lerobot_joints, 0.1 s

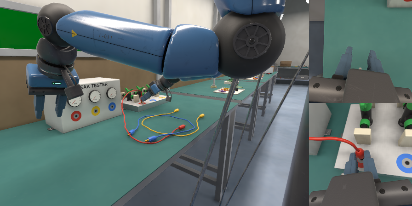R joints 8 4 75 35 -33 -45, 612 -216 867, 77 21 -60, 27 -96 0, 16. L joints 24 -14 119 11 -74 -34, 439 330 954, 53 4 -85, -13 -98 -13, 34. Torso joints 797. Base. Camera -31 474 1078, 62 -75 -25, -77 -63 -1
{"right_j1.pos": 7.6, "right_j2.pos": 3.9, "right_j3.pos": 74.6, "right_j4.pos": 35.2, "right_j5.pos": -33.0, "right_j6.pos": -45.1, "right_grip.pos": 17, "left_j1.pos": 23.7, "left_j2.pos": -14.2, "left_j3.pos": 118.6, "left_j4.pos": 10.7, "left_j5.pos": -74.1, "left_j6.pos": -33.6, "left_grip.pos": 36, "t1.pos": 796.6, "forward.pos": 0.0, "left.pos": 0.0, "turn_left.pos": 0.0}

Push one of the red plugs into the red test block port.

{"right_j1.pos": 7.5, "right_j2.pos": 4.3, "right_j3.pos": 73.8, "right_j4.pos": 34.7, "right_j5.pos": -33.2, "right_j6.pos": -44.6, "right_grip.pos": 15, "left_j1.pos": 23.5, "left_j2.pos": -14.1, "left_j3.pos": 118.6, "left_j4.pos": 10.5, "left_j5.pos": -74.1, "left_j6.pos": -33.4, "left_grip.pos": 36, "t1.pos": 796.4, "forward.pos": -0.1, "left.pos": 0.0, "turn_left.pos": 0.0}
